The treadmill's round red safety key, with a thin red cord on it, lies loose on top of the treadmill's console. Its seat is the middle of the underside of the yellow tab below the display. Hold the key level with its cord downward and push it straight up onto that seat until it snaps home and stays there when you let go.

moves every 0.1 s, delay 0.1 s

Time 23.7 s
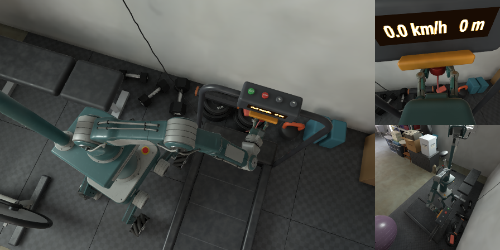C571 R580774345541500591591500459030

R499501500500500500500
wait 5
R499501500500500500518
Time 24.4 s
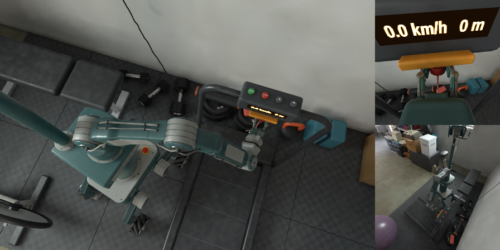C571 R580774345541500591591500459030

hold
hold
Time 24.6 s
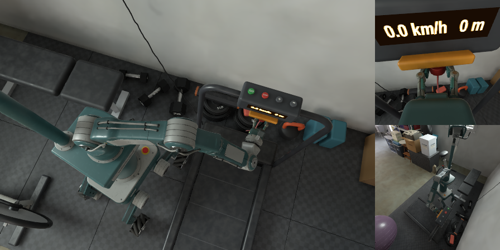C571 R580774345541500591591500459033

hold
R499500500
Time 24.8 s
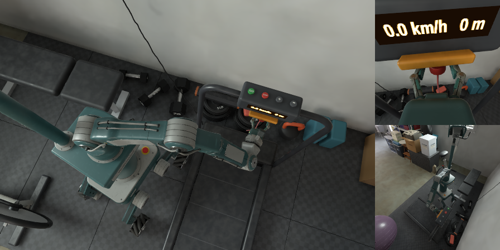C571 R580774345541500591591500459048

hold
R497501496
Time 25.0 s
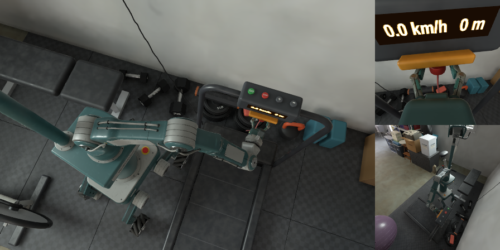C571 R580774345541500591591500459048

R494502489
R491503480
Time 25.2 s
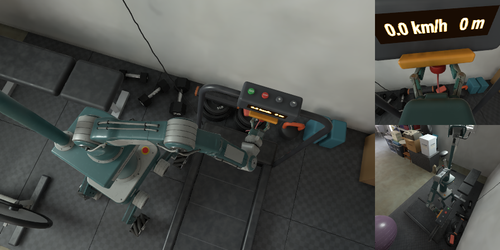C571 R580774344541500591591500459048

R488504474
R486504469
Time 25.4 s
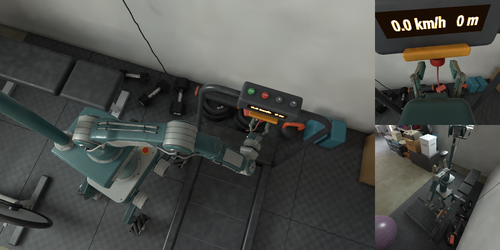C571 R577775338541500591591500459048

R484504467
R485503468
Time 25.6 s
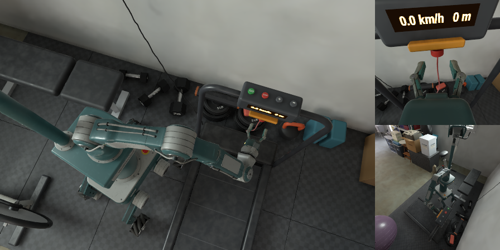C571 R575776333541500591591500459048

R487503473
R490502479
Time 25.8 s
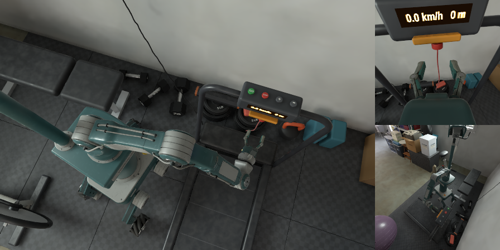C571 R571776325541500591591500459048

R493502485
R495501491
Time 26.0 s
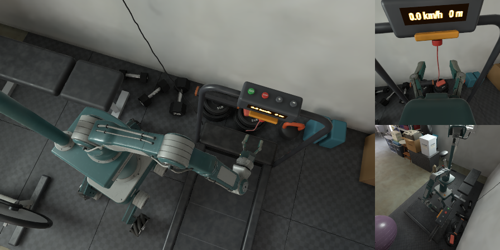C571 R570777322541500591591500459048

hold
hold
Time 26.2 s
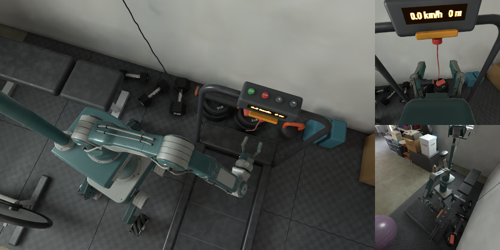C571 R569777320541500591591500459048

hold
hold
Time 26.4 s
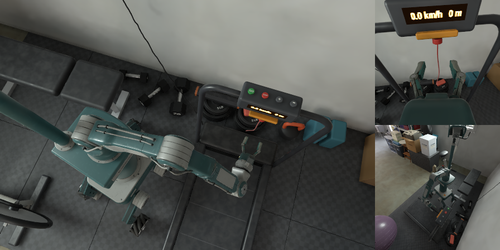C571 R569777320541500591591500459048

hold
hold
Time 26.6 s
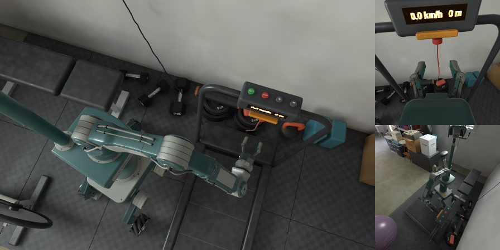C571 R569777320541500591591500459048

hold
hold
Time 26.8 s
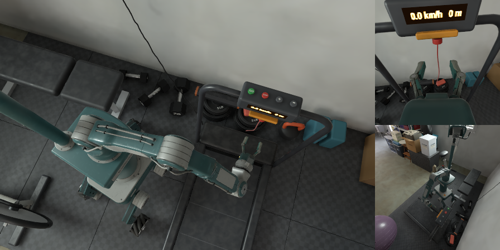C571 R569777320541500591591500459048

hold
hold
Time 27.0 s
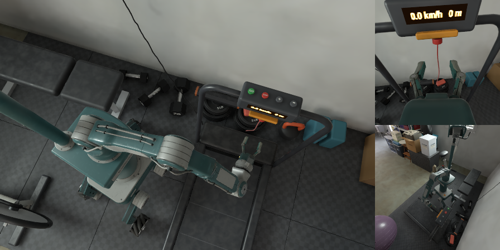C571 R569777320541500591591500459048

done
